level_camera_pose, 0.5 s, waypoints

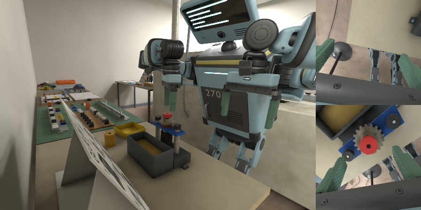R 49 151 619, 0 100 0, -18 1 98, 79. L 243 136 428, -2 100 1, -60 -2 80, 110. Base. Camera 369, 0 24 97, 100 -2 0
R512538405500600500482501598079 L561534357498600501440498580110 B500500500

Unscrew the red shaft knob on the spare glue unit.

R510548405501600500552500585046
